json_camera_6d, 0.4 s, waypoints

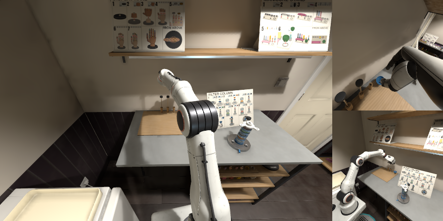R 101 -127 926, -3 52 86, 90 -35 24, 23, tips 21 36 176, 21 97 179, 9 62 105, -14 57 94, -30 56 85. Base. Camera 1553, 0 -82 -57
{"arm": {"position": [0.101, -0.127, 0.926], "rotation": [-0.426, -0.781, 0.457, 0.904, -0.351, 0.242], "gripper": 0.023, "thumb": [0.021, 0.036, 0.176], "index": [0.021, 0.097, 0.179], "middle": [0.009, 0.062, 0.105], "ring": [-0.014, 0.057, 0.094], "little": [-0.030, 0.056, 0.085]}, "base": [0.000, 0.000, 0.000]}

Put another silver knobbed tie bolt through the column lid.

{"arm": {"position": [0.021, -0.149, 0.975], "rotation": [-0.628, -0.704, 0.331, 0.766, -0.483, 0.425], "gripper": 0.022, "thumb": [0.021, 0.035, 0.176], "index": [0.021, 0.097, 0.178], "middle": [0.009, 0.062, 0.105], "ring": [-0.014, 0.057, 0.094], "little": [-0.030, 0.056, 0.085]}, "base": [0.000, 0.000, 0.000]}
